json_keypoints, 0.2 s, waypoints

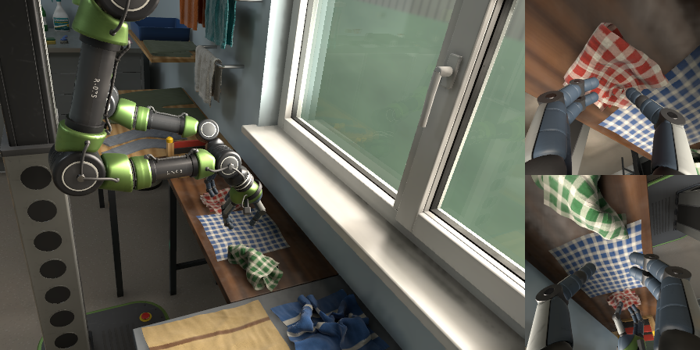R 386 -184 119, 4 17 -99, -97 25 0, 47, tips 0 -33 146, 12 32 147, -12 31 147. L 423 87 44, 0 0 -100, 59 -81 0, 38, tips 0 28 145, 12 -27 146, -12 -27 146. Base. Camera -38 -1076 822, 41 77 -48, 90 -42 10
{"right": {"points": [381.5, -203.5, 237.4, 418.8, -191.9, 119.1, 353.8, -175.3, 119.3], "thumb": [0.0, -32.7, 145.5], "index": [11.5, 31.6, 146.5], "middle": [-11.5, 31.3, 146.6]}, "left": {"points": [422.8, 87.5, 163.9, 439.8, 63.7, 43.9, 405.7, 110.3, 43.8], "thumb": [0.0, 27.7, 145.4], "index": [11.5, -27.1, 146.3], "middle": [-11.5, -27.2, 146.3]}, "base": [0.0, 0.0, 0.000]}

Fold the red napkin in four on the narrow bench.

{"right": {"points": [381.6, -203.5, 237.4, 418.9, -192.0, 119.0, 353.7, -175.2, 119.2], "thumb": [0.0, -32.5, 145.2], "index": [11.5, 31.7, 146.5], "middle": [-11.5, 31.1, 146.5]}, "left": {"points": [424.0, 88.7, 144.3, 443.0, 66.4, 24.4, 404.8, 110.1, 24.3], "thumb": [0.0, 27.8, 145.4], "index": [11.5, -27.3, 146.3], "middle": [-11.5, -26.5, 146.2]}, "base": [0.1, -0.1, 0.000]}
